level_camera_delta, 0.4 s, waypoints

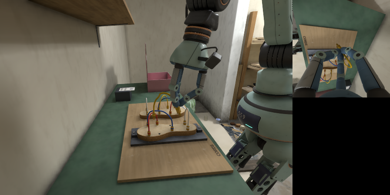R 77 149 354, -26 96 -6, -92 -22 33, 0, tips 0 -8 145, 8 1 148, -6 1 148. Base. Camera 393, -2 36 93, 100 5 0

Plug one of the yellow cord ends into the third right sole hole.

R484479553514463536500t500504498i487496493m514494492 B500500500
